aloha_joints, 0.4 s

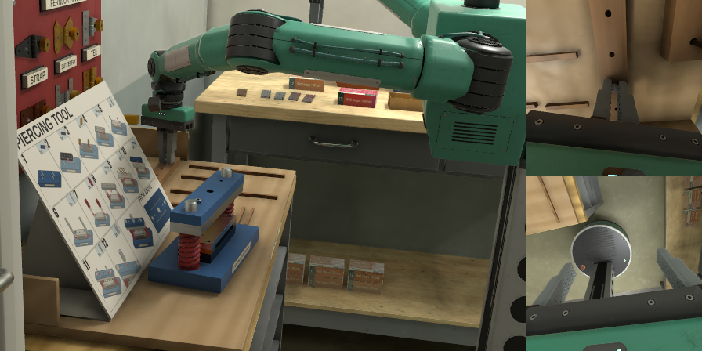R joints 120 51 -86 124 -59 101 -104, 409 -204 341, 0 1 -100, 0 -100 -1, 110. L joints 96 11 -113 66 -75 72 -51, 702 35 50, 0 0 -100, 97 -23 0, 9. Torso joints 614. Base. Camera 253 1670 566, 13 -94 -31, -99 -16 6
[1.676, 0.184, -1.976, 1.153, -1.306, 1.261, -0.895, 0.08, 2.089, 0.895, -1.500, 2.156, -1.034, 1.766, -1.814, 1.00, 0.614, 0.000, 0.000, 0.000]

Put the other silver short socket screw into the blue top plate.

[1.691, 0.181, -1.989, 1.154, -1.287, 1.259, -0.898, 0.00, 2.089, 0.895, -1.500, 2.156, -1.034, 1.767, -1.814, 1.00, 0.613, 0.000, 0.000, 0.000]
